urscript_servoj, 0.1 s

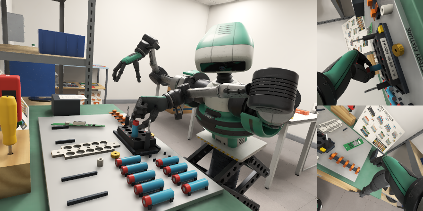R joints 130 89 -69 129 -86 95 -140, 421 -308 185, 0 0 -100, 100 0 0, 96, tips 15 -12 123, 21 106 124, 4 106 125, -13 107 122, -28 104 102. L joints 130 29 -104 131 36 -86 34, 525 25 82, 71 50 -50, -58 81 -2, 6, tips 15 -33 124, 15 -63 125, 7 -45 63, -10 -43 56, -22 -42 51. Torso joints 120. Base. Camera 821 587 313, -54 -81 -24, -84 52 13
servoj([2.2666, 1.5462, -1.2018, 2.2479, -1.4975, 1.6652, -2.4353]) # right
rq_move(0) # right
set_thumb([0.015, -0.012, 0.123]) # right
set_index([0.021, 0.106, 0.124]) # right
set_middle([0.004, 0.106, 0.125]) # right
set_ring([-0.013, 0.107, 0.122]) # right
set_little([-0.028, 0.104, 0.102]) # right
servoj([2.2671, 0.5058, -1.8163, 2.2871, 0.6250, -1.5061, 0.6012]) # left
rq_move(239) # left
set_thumb([0.015, -0.033, 0.124]) # left
set_index([0.015, -0.063, 0.125]) # left
set_middle([0.007, -0.045, 0.063]) # left
set_ring([-0.010, -0.043, 0.056]) # left
set_little([-0.022, -0.042, 0.051]) # left
set_torso([0.120])
set_base([0.000, 0.000, 0.0000])

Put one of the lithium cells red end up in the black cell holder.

servoj([2.2566, 0.5029, -1.8255, 2.2872, 0.6094, -1.5069, 0.6082]) # left
rq_move(255) # left
set_thumb([0.017, -0.051, 0.118]) # left
set_index([0.018, -0.044, 0.118]) # left
set_ring([-0.010, -0.042, 0.056]) # left
set_base([0.000, 0.000, 0.0002])
